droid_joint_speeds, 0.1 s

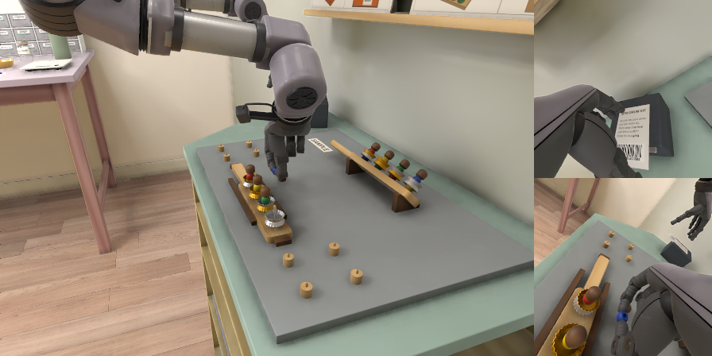R joints 4 31 72 69 -75 -89, 386 -407 49, 0 -1 -100, 32 95 -1, 3, tips 15 32 108, 22 56 110, 5 44 67, -12 41 58, -27 37 54. L joints 31 -18 51 156 48 -165, 622 -25 130, 0 0 -100, -100 0 0, 96, tips 15 12 123, 26 -105 124, 5 -106 125, -16 -106 122, -40 -102 103. Torso joints 649. Base. Camera 97 -961 351, 39 81 -45, 90 -44 -2

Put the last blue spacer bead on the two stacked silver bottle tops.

[-0.48, 0.43, 0.41, 0.37, 0.56, 0.66, 1.00, 0.000, 0.000, 0.000, 0.000, 0.000, 0.000, 0.000, 0.010, 0.002, 0.000, 0.000, 0.000, 0.000, 0.000, 0.000, 0.00, 0.00, 0.00, 0.00, 0.00, 0.00, 0.00, 0.000, 0.000, 0.000, 0.000, 0.000, 0.000, 0.000, 0.000, 0.000, 0.000, 0.000, 0.000, 0.000, 0.000, 0.000, 0.000, 0.000, 0.000, 0.00]
